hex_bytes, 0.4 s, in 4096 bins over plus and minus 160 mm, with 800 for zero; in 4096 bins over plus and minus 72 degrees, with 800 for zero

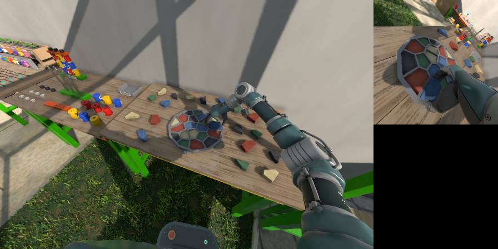R 161 513 468, 4 100 2, -100 4 4, 65, tips 15 7 125, 24 87 125, 6 88 125, -10 40 62, -22 39 56. Base. Camera 551, 0 74 67, 100 0 0

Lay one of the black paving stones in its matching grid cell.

8DE6A56D07CE8287D76017FA8388008017C880080C7B88008037FD8358077FD826800800800
